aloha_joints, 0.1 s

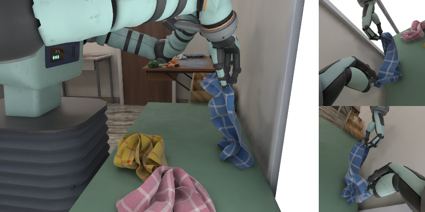R joints 75 64 -51 100 111 -72 16, 547 -152 194, 2 3 -100, 57 82 4, 0, tips 12 37 103, 19 47 105, 3 45 103. L joints 70 30 -32 96 91 -101 41, 548 16 194, 2 -3 -100, -63 78 -4, 0, tips 11 -38 102, 18 -43 103, 2 -47 103. Torso joints 225. Base. Camera 489 -668 297, -15 95 -29, 99 15 -1
[1.216, 0.529, -0.563, 1.672, 1.583, -1.757, 0.708, 0.00, 0.011, -0.038, 0.102, 0.018, -0.043, 0.103, 0.002, -0.047, 0.103, 1.304, 1.121, -0.893, 1.751, 1.942, -1.253, 0.272, 0.00, 0.012, 0.037, 0.103, 0.019, 0.047, 0.105, 0.003, 0.045, 0.103, 0.225, 0.000, 0.000, 0.000]

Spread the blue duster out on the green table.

[1.240, 0.586, -0.534, 1.677, 1.633, -1.778, 0.728, 0.00, 0.017, -0.062, 0.087, 0.016, -0.028, 0.095, 0.004, -0.039, 0.100, 1.379, 1.084, -0.915, 1.740, 1.908, -1.272, 0.395, 0.00, 0.017, 0.064, 0.088, 0.016, 0.026, 0.094, 0.004, 0.037, 0.100, 0.225, 0.000, 0.000, 0.000]
